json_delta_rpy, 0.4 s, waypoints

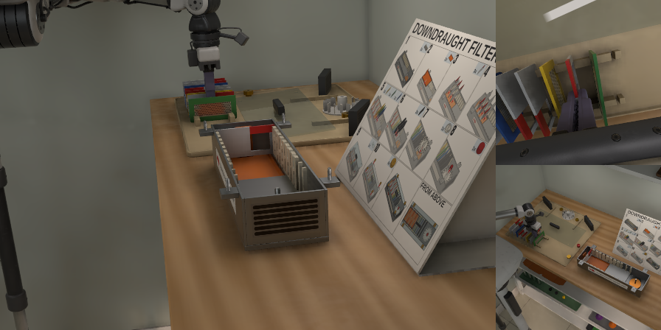R 633 183 855, 1 0 -100, -1 -100 0, 3. Base. Camera 483 -1541 1232, 12 94 -30, 99 -15 -6

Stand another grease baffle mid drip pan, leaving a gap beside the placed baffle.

{"arm": {"position": {"x": 0.3, "y": -9.3, "z": 61.6}, "rotation": {"roll": -0.2, "pitch": 0.2, "yaw": 0.0}, "grip": 0.00}, "base": {"forward": -0.1, "left": 0.0, "turn_left": 0.0}}
